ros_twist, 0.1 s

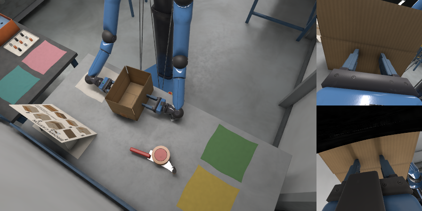R 520 -42 83, -4 100 0, -100 -4 0, 59. L 512 168 83, 4 -100 0, -100 -4 0, 60. Base. Camera 978 552 1239, -37 -23 -90, -44 89 -5

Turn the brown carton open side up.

right_twist: {linear: {x: 0.000, y: 0.000, z: 0.000}, angular: {x: 0.00, y: 0.00, z: 0.00}}
right_gripper: {position: 0.059}
left_twist: {linear: {x: 0.000, y: 0.000, z: 0.000}, angular: {x: 0.00, y: 0.00, z: 0.00}}
left_gripper: {position: 0.060}
cmd_vel: {linear: {x: 0.000, y: 0.018}, angular: {z: -0.02}}
